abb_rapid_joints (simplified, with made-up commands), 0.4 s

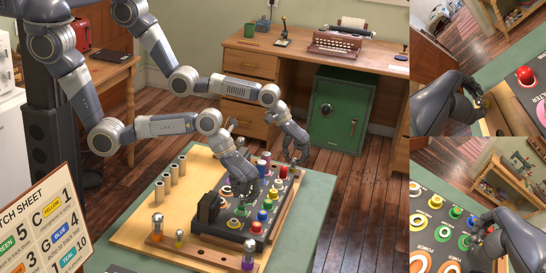R joints -9 32 -3 70 -11 -68 21, 598 -124 954, 0 0 -100, 99 -13 0, 20, tips 15 28 124, 24 63 125, 6 63 125, -10 43 56, -22 41 51. L joints 3 45 1 40 3 -50 -5, 672 226 909, 0 -1 -100, -100 0 0, 21, tips 15 -29 125, 24 -66 125, 7 -64 126, -10 -40 66, -21 -38 59. Torso joints 710. Base. Camera 894 -1287 1754, -30 83 -46, 93 37 6
T_ROB_R: MoveAbsJ [-9.3,32.4,-3.3,69.5,-10.6,-67.9,20.8], v10, fine, tool0;
T_ROB_R: g_MoveTo 20.5;
T_ROB_R: Set_thumb [14.8,27.6,124.3];
T_ROB_R: Set_index [24.4,62.7,125.2];
T_ROB_R: Set_middle [5.8,63.4,125.4];
T_ROB_R: Set_ring [-9.9,43.3,56.1];
T_ROB_R: Set_little [-21.6,41.4,51.0];
T_ROB_L: MoveAbsJ [3.3,45.1,0.7,40.5,2.6,-49.6,-4.9], v10, fine, tool0;
T_ROB_L: g_MoveTo 21.1;
T_ROB_L: Set_thumb [15.0,-28.7,124.6];
T_ROB_L: Set_index [23.7,-65.6,125.3];
T_ROB_L: Set_middle [6.5,-64.1,125.6];
T_ROB_L: Set_ring [-10.1,-40.3,65.8];
T_ROB_L: Set_little [-21.4,-38.5,59.3];
Set_torso [710.2];
Set_base [0.0,0.0,0.0];

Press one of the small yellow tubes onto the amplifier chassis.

T_ROB_R: MoveAbsJ [-10.0,29.9,-3.6,82.2,-9.2,-77.7,17.7], v150, fine, tool0;
T_ROB_R: g_MoveTo 41.1;
T_ROB_R: Set_thumb [14.8,18.7,124.3];
T_ROB_R: Set_index [23.4,75.4,125.2];
T_ROB_R: Set_middle [5.8,74.4,125.4];
T_ROB_R: Set_ring [-9.8,40.5,64.1];
T_ROB_R: Set_little [-20.9,39.5,57.2];
T_ROB_L: MoveAbsJ [3.3,45.2,0.7,39.1,2.6,-48.2,-4.9], v20, fine, tool0;
T_ROB_L: g_MoveTo 13.8;
T_ROB_L: Set_thumb [15.1,-30.1,123.6];
T_ROB_L: Set_index [23.7,-57.5,125.3];
T_ROB_L: Set_middle [6.6,-61.0,124.8];
T_ROB_L: Set_ring [-10.1,-40.3,65.9];
T_ROB_L: Set_little [-21.1,-38.5,59.3];
Set_base [-0.1,0.0,0.0];
